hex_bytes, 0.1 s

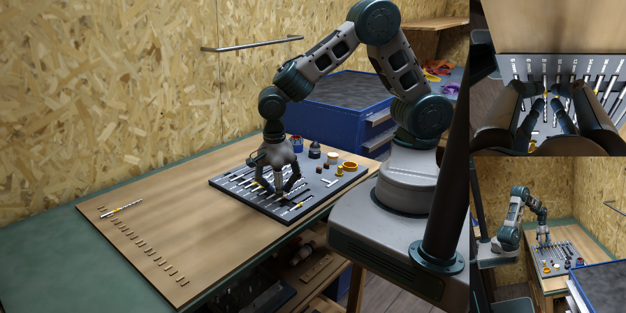R 111 500 868, 10 99 10, 2 -10 99, 23, tips 0 -21 158, 21 0 158, 0 21 158, -21 0 158. Base. Camera 567, -1 42 91, 100 3 0

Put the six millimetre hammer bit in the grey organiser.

91A7F27D47F782F802DAD800800800800800800800800800800800800800800800
